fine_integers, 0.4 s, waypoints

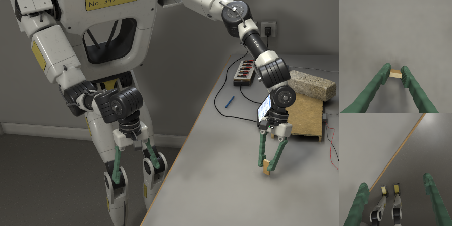R 629 -176 144, -5 0 -100, 0 -100 0, 124. L 723 263 46, 8 -33 -94, -97 -22 0, 22. Camera 1742 -544 936, -81 37 -46, 46 88 -10
62913,-17638,14370,-31372,-6,796,12400,72318,26308,4561,22685,-18069,4008,2204

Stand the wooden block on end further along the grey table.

62897,-17636,14385,-31377,-7,794,12400,72053,24956,7488,22663,-18077,3988,20
